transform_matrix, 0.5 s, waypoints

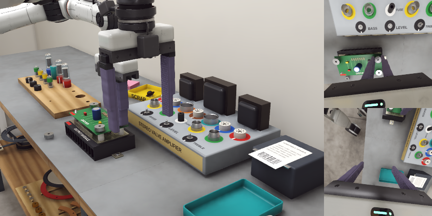R 527 -200 1017, 0 0 -100, 90 43 0, 108. L 493 60 909, 0 0 -100, 50 -87 0, 23. Camera 467 -850 1288, 14 92 -36, 99 -16 -3
right matrix: -0.428 0.904 0.005 0.527 0.904 0.428 -0.001 -0.200 -0.003 0.004 -1.000 1.017; gripper: 0.108
left matrix: 0.866 0.499 -0.001 0.493 0.499 -0.866 0.003 0.060 0.000 -0.003 -1.000 0.909; gripper: 0.023

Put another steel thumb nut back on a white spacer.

right matrix: -0.427 0.904 0.004 0.527 0.904 0.427 -0.001 -0.200 -0.003 0.004 -1.000 1.017
left matrix: 0.818 -0.575 -0.007 0.493 -0.575 -0.818 -0.003 0.059 -0.004 0.006 -1.000 0.908; gripper: 0.000
